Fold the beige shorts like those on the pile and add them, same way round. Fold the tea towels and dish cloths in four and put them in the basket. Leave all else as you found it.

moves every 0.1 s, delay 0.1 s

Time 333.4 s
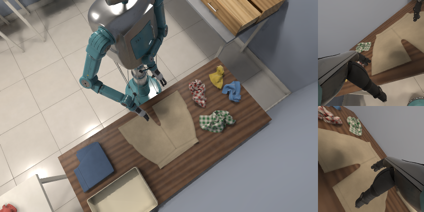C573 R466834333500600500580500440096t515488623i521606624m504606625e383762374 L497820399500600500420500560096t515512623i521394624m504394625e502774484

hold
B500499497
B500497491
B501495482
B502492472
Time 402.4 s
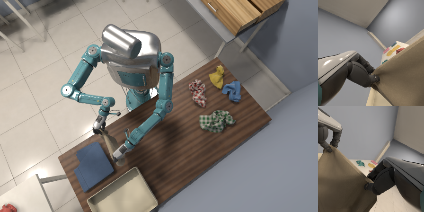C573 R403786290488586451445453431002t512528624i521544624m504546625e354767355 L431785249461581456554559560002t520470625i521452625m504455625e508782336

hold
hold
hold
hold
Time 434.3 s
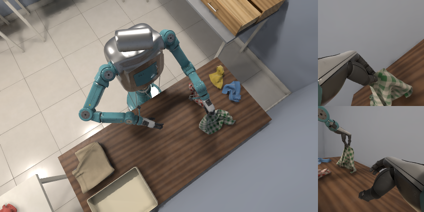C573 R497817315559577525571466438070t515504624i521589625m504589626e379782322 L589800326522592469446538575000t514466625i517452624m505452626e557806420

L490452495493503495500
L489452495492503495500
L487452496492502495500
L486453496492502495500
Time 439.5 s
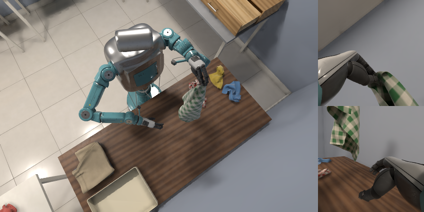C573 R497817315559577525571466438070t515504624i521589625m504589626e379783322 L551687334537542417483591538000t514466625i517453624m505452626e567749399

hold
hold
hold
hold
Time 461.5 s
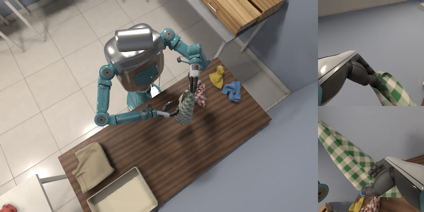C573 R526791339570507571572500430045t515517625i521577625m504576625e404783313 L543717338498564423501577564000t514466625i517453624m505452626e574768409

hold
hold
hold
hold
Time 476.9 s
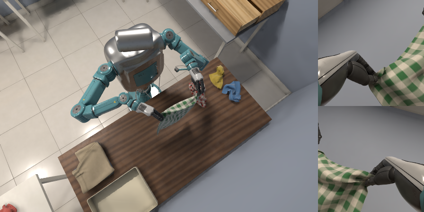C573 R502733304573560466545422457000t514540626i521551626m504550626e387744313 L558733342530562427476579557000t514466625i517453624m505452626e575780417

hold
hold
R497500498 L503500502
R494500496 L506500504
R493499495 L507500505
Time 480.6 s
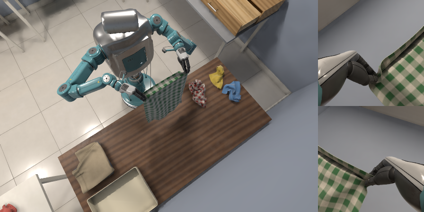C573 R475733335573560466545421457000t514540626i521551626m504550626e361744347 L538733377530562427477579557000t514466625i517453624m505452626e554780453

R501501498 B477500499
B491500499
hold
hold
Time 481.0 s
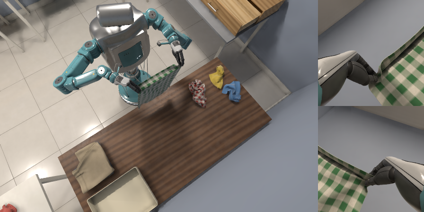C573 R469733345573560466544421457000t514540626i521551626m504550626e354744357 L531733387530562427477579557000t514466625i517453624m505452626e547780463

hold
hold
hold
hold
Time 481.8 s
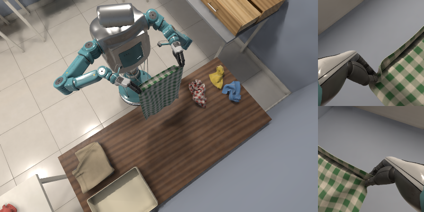C573 R470733344572560466545422457000t514540626i521551626m504550626e354744356 L532733386529562427476579557000t514466625i517453624m505452626e548780462

hold
hold
hold
hold
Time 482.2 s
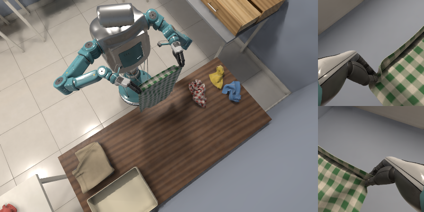C573 R470733344572560466545422457000t514540626i521551626m504550626e354744356 L532733386529562427476579557000t514466625i517453624m505452626e548780462

hold
hold
hold
hold
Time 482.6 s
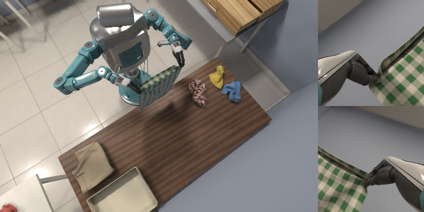C573 R470733344572560466545422457000t514540626i521551626m504550626e354744356 L532733386529562427476579557000t514466625i517453624m505452626e548780462

R500500500
hold
hold
R499506503 L499506503
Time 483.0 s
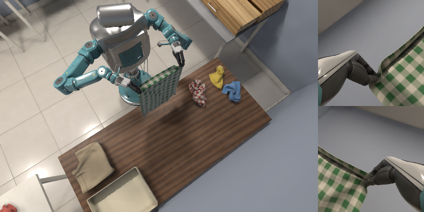C573 R470733344572560466545422457000t514540626i521551626m504550626e354744356 L532733386529562427476579557000t514466625i517453624m505452626e548780462

R497514506500501501500 L497514506
R495522508 L495522509501500500500
R495528509500501502500 L495527510502500500500
R496530508500502502500 L496530508
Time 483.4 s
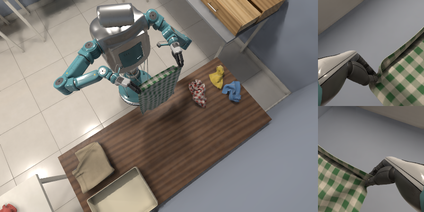C573 R468738346572560465545422456000t514540626i521551626m504550626e353747357 L531738388529562427477578558000t514466625i517453624m505452626e547784465

R498529506500502502500 L498530505502500501500
R500528503500501502500 L500528502
R501527499500501502500 L501526499
R503525495e500509499 L503525495501500500500
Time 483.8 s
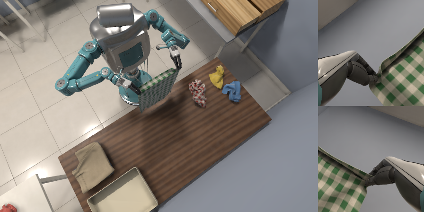C573 R467751348569562464546423455000t514540626i521551626m504550626e353752357 L530751390529564429476577559000t514466625i517453624m505452626e546793473

R506524491500500501500e503507499 L506524491
R510522486 L510522486501500500500
R512521482501500501500 L512521483
R514521479 L514521479501500501500
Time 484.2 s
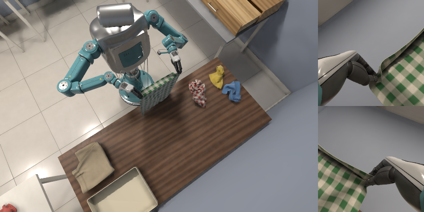C573 R469760345568563463547424455000t514540626i521551626m504550626e354756356 L531760388529565429476576560000t514466625i517453624m505452626e543799479

R515520477 L516521477
R516520476 L517520476
R517519475501500501500 L517520475
R517519474 L517519474501500500500e498502494
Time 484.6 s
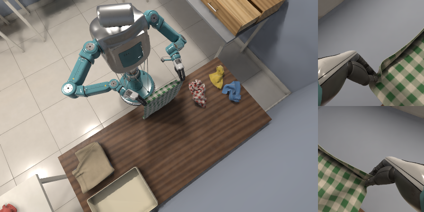C573 R475769336568564464547425455000t514540626i521551626m504550626e359760354 L538769379528566430475575561000t514466625i517453624m505452626e540802479

R517519474e516507496 L517519475e498500492
R516520475e516508496 L517519476e497501492
R515520477500500500500 L515520477500500500500e496502492
R513521479 L514521479
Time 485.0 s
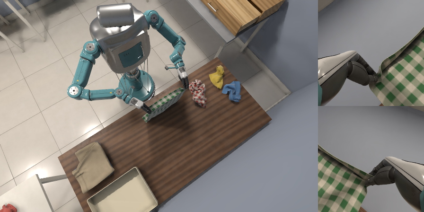C573 R484778324567565465548425454000t514540626i521551626m504550626e366764352 L546778367528567431475574562000t514466625i517452624m505452626e539802476

R513521480501500501500 L514521480501500500500
R513521481 L513521481
R512521481 L513521481
R512521481 L513521481501500501500
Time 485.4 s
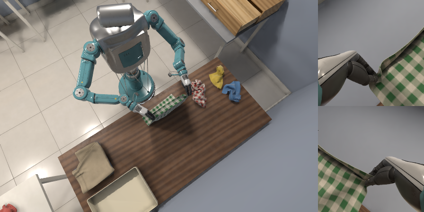C573 R489787316566566466549427453000t514540626i521551626m504550626e373769352 L552787358528568432475574563000t514466625i517452624m505452626e537803472

R512521481501500501500 L513521481
R513522481 L513521482
R513521481 L512522482
R512522481 L512522481501500500500
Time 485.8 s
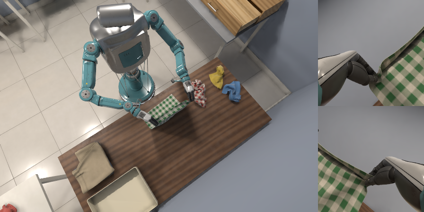C573 R495796308566567466550427453000t514540626i521551626m504550626e381775352 L557796350527569432474573564000t514466625i517452624m505452626e535803467

R512522481501501500500 L513522481
R512522481501501501500 L513522481501499500500
R513521481 L513522482501499500500
R513521481 L512522482501500501500
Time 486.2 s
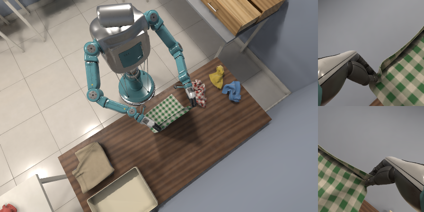C573 R500806300565568467550428452000t514540626i521551626m504550626e390781355 L563806342527569433474572564000t514466625i517452624m505452626e532801460

R512522481500500501500 L512521482
R510519484 L510518484
R507514488 L508514488501500500500
R504510493 L505509494
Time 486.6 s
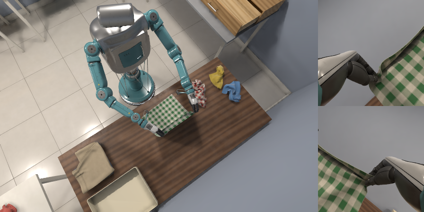C573 R505814292565569467551429452000t514540626i521551626m504550626e404787360 L567814334526570434474571565000t514466625i517452624m505452626e529797451

hold
hold
R499499500501501500500
hold
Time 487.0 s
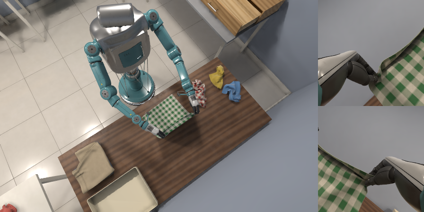C573 R507817290564569467551429452000t514540626i521551626m504550626e409789362 L569817333526571434474571566000t514466625i517452624m505452626e528795449

R500499500500500500500
hold
hold
hold
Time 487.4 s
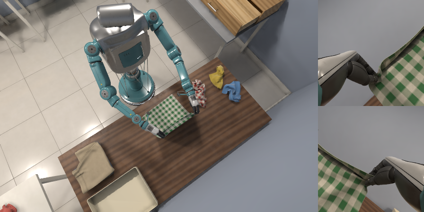C573 R507817290564569467551429451000t514540626i521551626m504550626e409789362 L569817333526571435474571566000t514466625i517452624m505452626e528795449

hold
L501500500
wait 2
R496505504500500501500 L496504505502500501500
R492510509501500502500 L491509510504500502500
R488515513502500503500 L486515515507500502500
R486518516503501504500 L484517518508500503500
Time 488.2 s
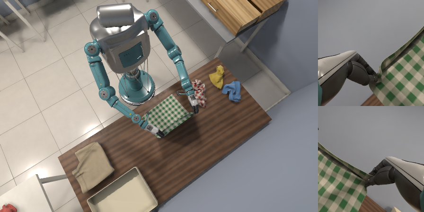C573 R505819292563570468552430451000t514540626i521551626m504550626e405790361 L567819335525573437472568568000t514466625i517452624m505452627e529797451

R484520518503501504500 L483519520509500504500
R484520518503500504500e476498495 L482519520509500504500
R484520518503500504500e479497496 L482519520509500503500
R485520517503500504500e482498497 L483519519509500503500
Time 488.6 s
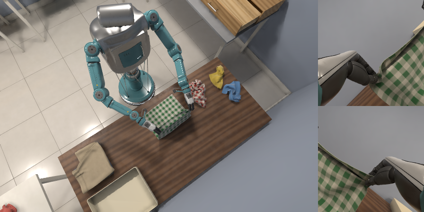C573 R499827299559575470555435447000t514540626i521551626m504550626e395790359 L560827343522581446469558575000t514466625i517452624m505452627e530802459

R485520517503501504500 L483520519509500504500m500509495e503506513
R485520517503501504500 L482520519509500504500e503505513
R485519517503501504500 L483519519509500504500
R485520517503501505500 L482520519509500503500
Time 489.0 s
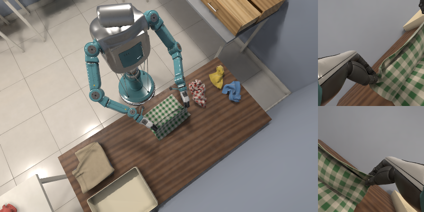C573 R492835307554579472558441444000t514540626i521551626m504550626e387790359 L552835351518589457466546582000t514466625i517452624m504452627e531805465

R485519517502501505500 L483520519509500503500
R485519517502501505500 L482520519509500504500
R484519516502502505500 L482520519508500504500
R485519516502502505500 L482520519508500503500
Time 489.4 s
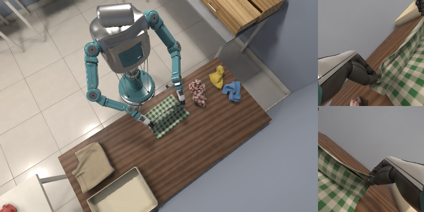C573 R485844314548584474561447441000t514540626i521551626m504550626e382791359 L544844360513594469464534587000t514466625i517452624m504452627e530808469

R485519516502502505500 L483520519509500503500i502514494
R485519516502502505500 L484520518509500504500
R485520516502502505500e493502502 L484522518509500504500
R486521515503503505500e495502502 L484523517508500503500
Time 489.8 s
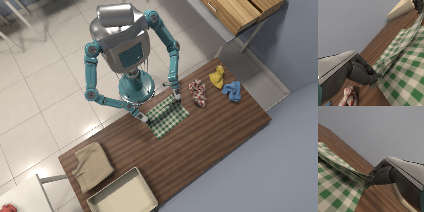C573 R479852321542587475562453438000t514540626i521551626m504550626e378793361 L537853368508598480463521590000t515466625i520453624m504452627e529811473

R488521515503503505500e497504503 L485524516508500503500t502476491
R488521514502504506500e499505503 L486524515507500503500
R491518512502503505500 L489520512505500502500
R494512508501502503500 L492516509504500501500
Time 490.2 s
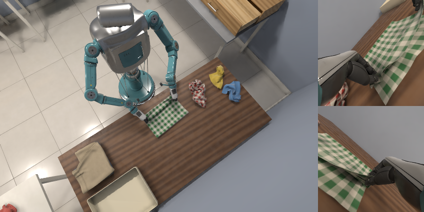C573 R473861328534591476562460433000t514540626i521551626m504550626e376794362 L530862376504600491462509592000t515467625i521453624m504452627e526814475

R496506504501501502500 L496508505
L499503502t502475491
hold
R500501500
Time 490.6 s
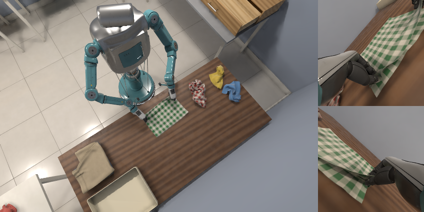C573 R471864330530593477562463431000t514540626i521551626m504550626e376795362 L528867378503600495462506592000t515467625i521453624m504452627e525815476

hold
R500500500
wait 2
R499500500 L500500501m501508495
R499499501t503518494i500490496m500498497 L499500502t501483494i499504498m501501497
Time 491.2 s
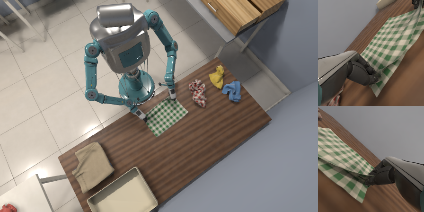C573 R471864330530593477562463431000t514540626i521551626m504550626e376795362 L528867378503600495462506592000t515467625i521454624m504452627e525815476

R498499501t502499498i501506500m500511499 L499501504t500499498i500487502m500488499
R498499501t501485499i500513499m500522501 L500501504t500512499i500477502m500477499
R499500502t500479499i499520500m501519500 L500501503t500517500i500475500m500479500
R500500503t500480499i499518499m501514500 L499500503i500481499m500484500
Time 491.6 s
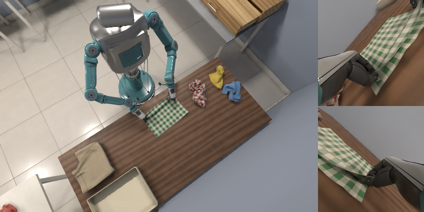C573 R470864330530593477562463431000t515541625i522555626m504556625e376795362 L528867379503600495462506592003t515464624i521447626m504446625e525815477

R499499502t500490499i500510500m500504499 L499500503t500507500i500491499
R499499501t500497499 L499500503i500498500
R499500501 L499500503
R499500502i500499500 L499501503
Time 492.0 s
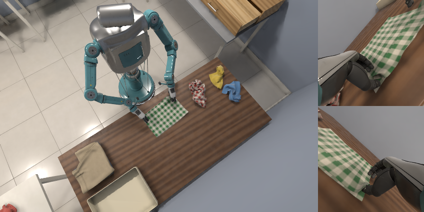C573 R470864331530593477562463431037t515521624i521573625m504573625e375795362 L527867381503600495462506592040t515481624i521425625m504426625e525815478

hold
hold
hold
R496499506 L499498502
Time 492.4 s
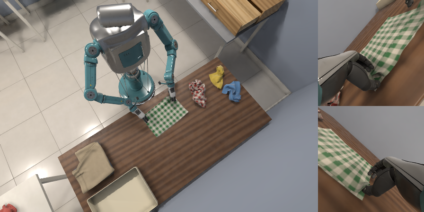C573 R469864331530593477562463431037t515521624i521572626m504572625e375795363 L527867382503600495462506592041t515481624i521426626m504425625e525815479

R491499513 L498496505
R487497517 L498492507
R487495517 L498489508e507496506
R489493514501501501500 L499487506
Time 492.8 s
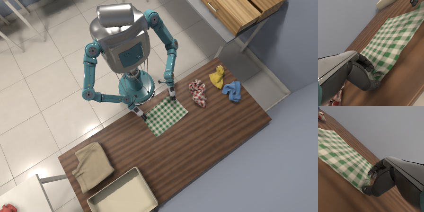C573 R465863337530593477562463431037t515521624i521572625m504572625e371795363 L526865384503600495462506592041t515481624i521426626m504425625e526815481

R493491510502502503500 L499485504
R495487506504502505500 L500482503
R496482505505502506500e500483489 L500478503
R497476504505503506500 L500475502
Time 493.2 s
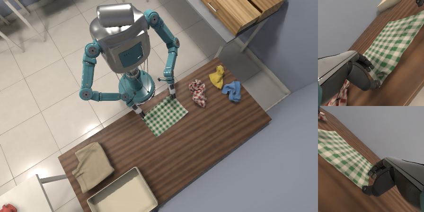C573 R462858341525595480562468428037t515521624i521572625m504572625e367792363 L526858386503600495462506592041t515481624i521426626m504425625e529814483

R498473503504503506500 L500475502
R499476502504502505500 L500477501
R500481501503501504500 L500483500
R500489500 L500491500
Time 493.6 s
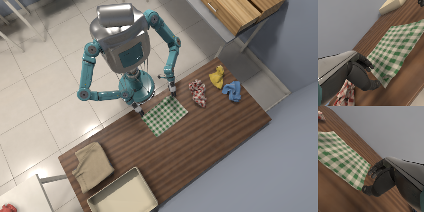C573 R461848342517597485562477425037t515521624i521572625m504572625e368786359 L526848386503600495462506592041t515481624i521426626m504425625e531812482

L500497500
hold
hold
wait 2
B502503496
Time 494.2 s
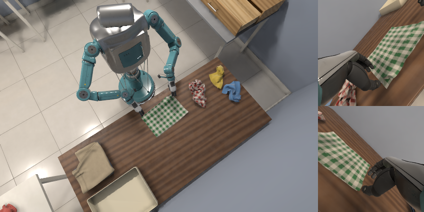C573 R461846342516598486562479425037t515521624i521572625m504572625e368784358 L526847386503600495462506592041t515481624i521426626m504425625e532811482

B506511484
B512522468
L502501500500500501500 B519533452
B524541441
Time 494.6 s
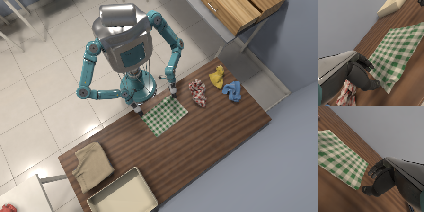C573 R459846341515598485557478421037t515521624i521572625m504572625e368784361 L527846381503600495468506595041t515481624i521426626m504425625e537811477

B527545434
B527545432
B526543435
B522537444
